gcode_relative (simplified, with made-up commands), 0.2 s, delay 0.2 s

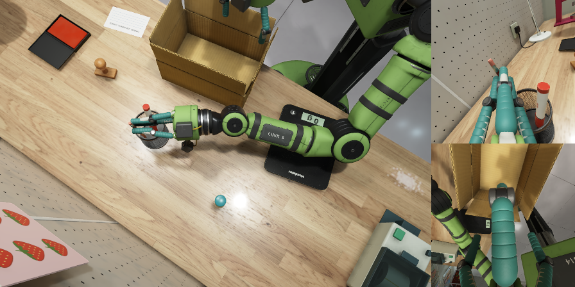R 410 52 280, 0 0 -100, 0 -100 0, 102. L 725 161 161, 96 -28 -2, -28 -96 8, 13. Camera 633 440 897, -9 -23 -97, -95 32 1

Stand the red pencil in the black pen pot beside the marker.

T2 G91 G1 X0.4 Y0.0 Z-2.5 A0.0 B0.0 C0.0 S23.9
